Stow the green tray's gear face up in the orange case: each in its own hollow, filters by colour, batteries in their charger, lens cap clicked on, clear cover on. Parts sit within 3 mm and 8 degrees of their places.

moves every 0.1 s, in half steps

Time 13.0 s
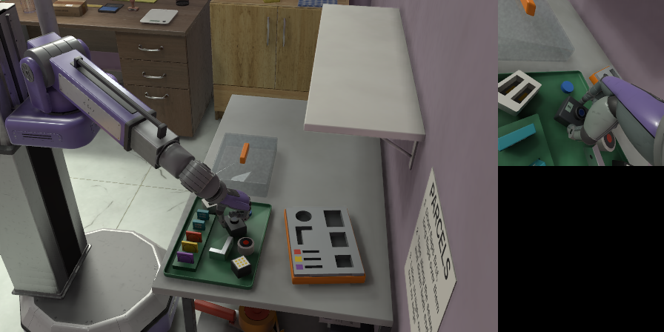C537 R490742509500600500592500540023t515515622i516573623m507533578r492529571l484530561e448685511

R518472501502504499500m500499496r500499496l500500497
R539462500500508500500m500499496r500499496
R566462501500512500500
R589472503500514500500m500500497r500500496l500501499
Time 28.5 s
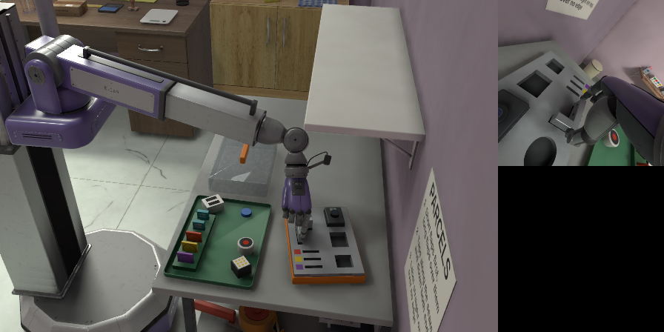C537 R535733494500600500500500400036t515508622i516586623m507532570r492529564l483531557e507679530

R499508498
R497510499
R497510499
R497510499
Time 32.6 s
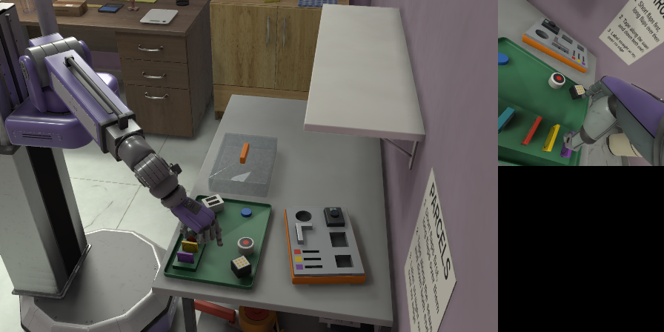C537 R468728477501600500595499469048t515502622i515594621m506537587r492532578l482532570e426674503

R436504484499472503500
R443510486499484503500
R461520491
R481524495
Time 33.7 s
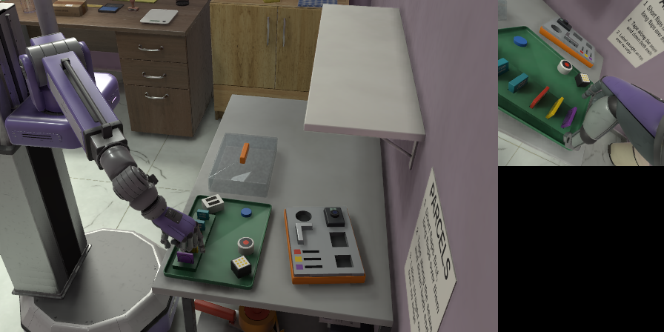C537 R458733475500600500598500479048t515502622i515594621m506537587r492532578l482532570e417677497

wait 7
Rt500501500i501503500
R500500500t500504500i500501500
Ri500499500
Rt500504500i500497501
R500500500t500503500i500497501
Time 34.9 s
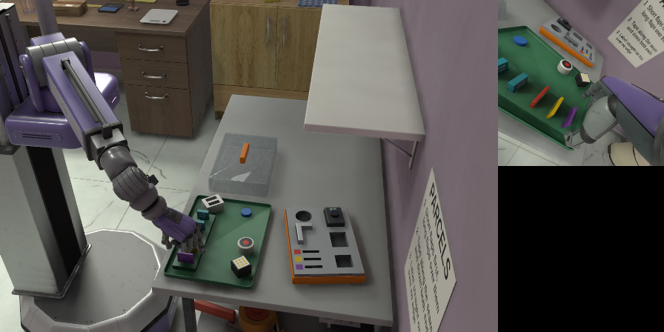C537 R458733475500600500598500479044t515505622i515593621m506537587r492532578l482532570e417677497

R500502500i500499500
R500514500t500502500i500497501
R500524500i500496501
R500528500t500502500i500495501
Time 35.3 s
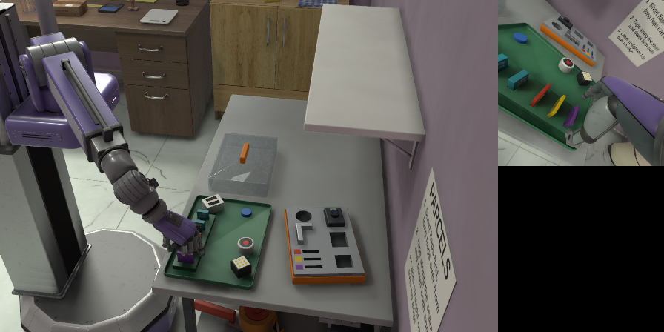C537 R458735475500600500598500479041t515507622i515590622m506537587r492532578l482532570e417679497

R500524500i500495501
R499516503i500495501
Rt500501500i500495501
Rt500501500i500494500
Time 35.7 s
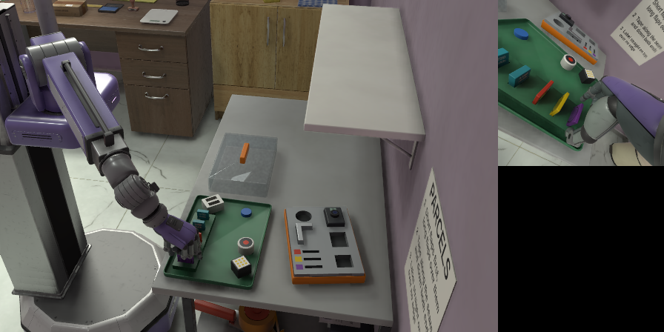C537 R458739475500600500598500479036t515509622i516584623m506537587r492532578l482532570e417682497

R500498500t500502500
Rt500502500i499496500
Rt500503500i499495500
Rt500503500i500494500
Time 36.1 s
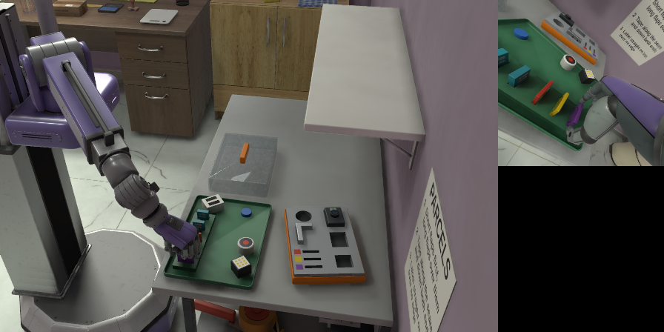C537 R458739475500600500598500479030t515512622i515578623m506537587r492532578l482532570e417682497

Rt500504500i500496500
Rt500504500i500495500
Rt500504500i500496500
Rt500503500i500495500
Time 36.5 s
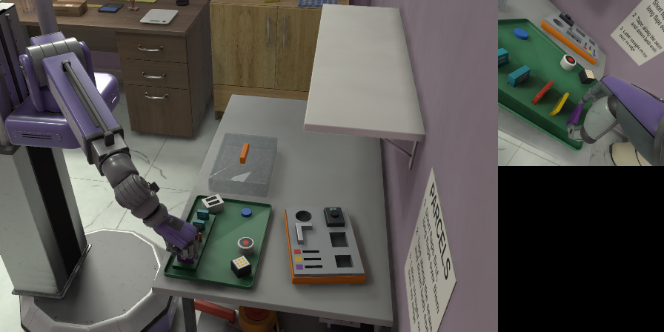C537 R458739475500600500598500479023t515516622i515573623m506537587r492532578l482532570e417682497

Rt500503500
Rt500503499i500495499
Rt501511498i501487498m501498497r500499496l501500498
Rt501519495i502480496m501498496l501499496
Rt502521494i503479495r500499496l502499496
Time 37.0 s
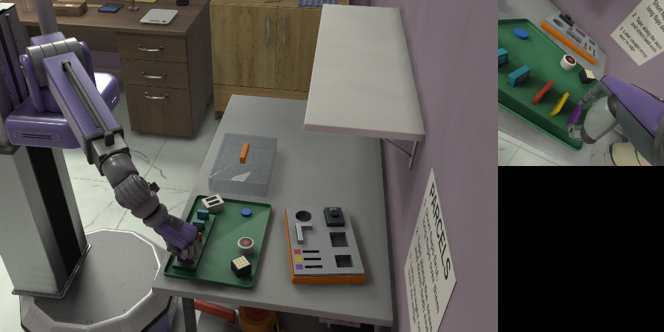C537 R458739475500600500598500479020t515517622i515570623m507535585r492531576l482532568e417682497

Rt501522494i503477495m500498496r500499496l502499496
Rm500498496r500499496l502500496
Rm500498496r500499496l501499496
Rt502521495m500499496r500499496l501499496
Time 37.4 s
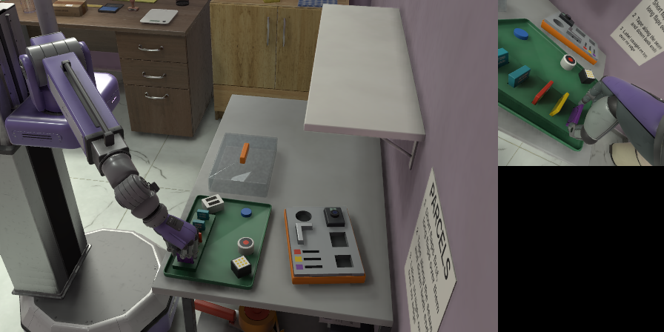C537 R458739475500600500598500479018t515518622i515570623m507533580r492530572l484531563e417682497

Rm500499496r500499496l500499496
Rm500499496r500499496
R500496500m500499496r500499496
R500480500m500499496r500499496l500501499
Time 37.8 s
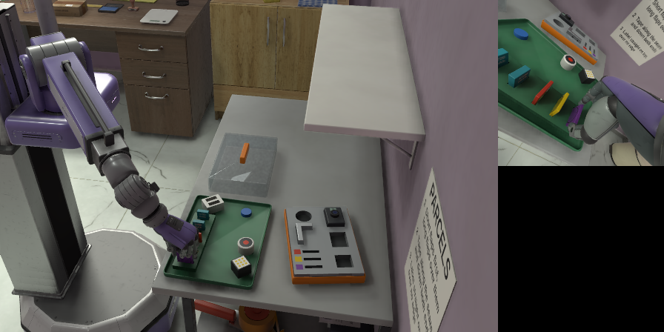C537 R458739475500600500598500479018t515518622i515570623m507532576r492529568l483530559e417682497

R504462498
R523450498500496500500m500500497r500500497l500501499
R550450495500494500500
R582462492500492500500
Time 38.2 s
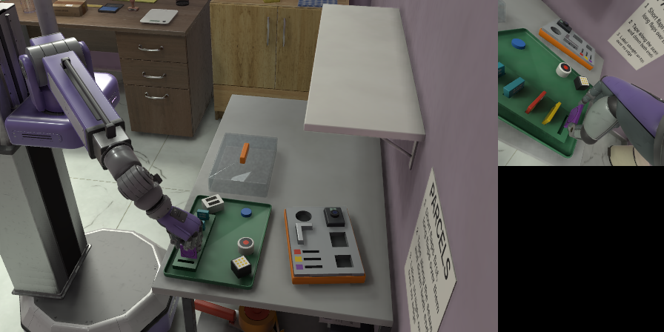C537 R463730474500600500598500481018t515518622i515570623m507532572r492528566l483531557e421675496

R602478488500492500500t501522495m500500498r500501497l501500500
R614488487500490500500
R617494488500490500500
R620494489501490497500
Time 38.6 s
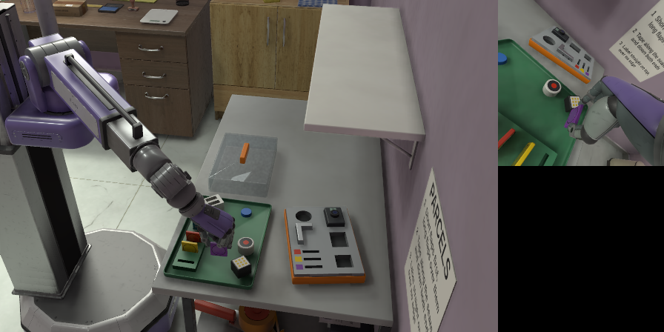C537 R484727472499600500599501487018t515518622i515570623m507532570r493529564l483531557e440673490

R620494489501490497500
R617494488499492498500
R616496486499492498500
R616494486499490498500
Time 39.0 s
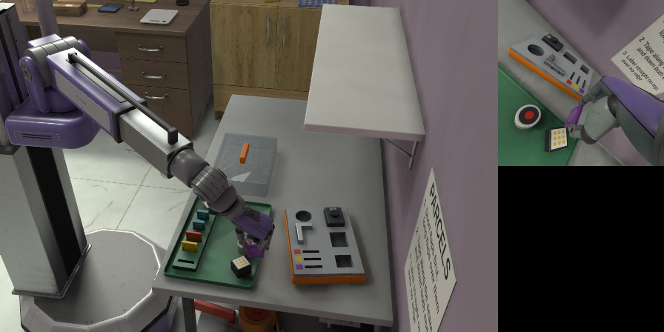C537 R504727470499600500600501493018t515518622i515570623m507532570r493529564l483531557e462673485

R617494488499490498500
R613494489499492498500
R607498490499492498500
R594502489
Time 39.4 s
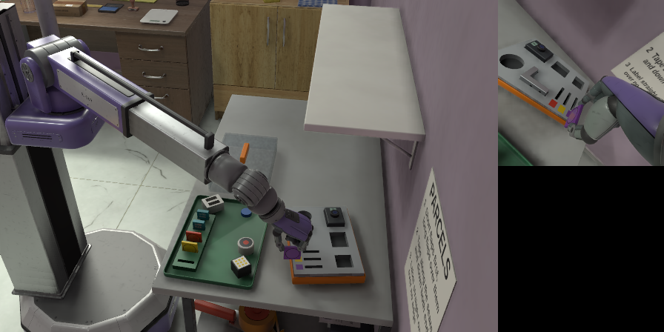C537 R530726467499600500600501500018t515518622i515570623m507532570r493529564l483531557e483672479

R575510491499496498500
R546518495
R522524499
R504518500
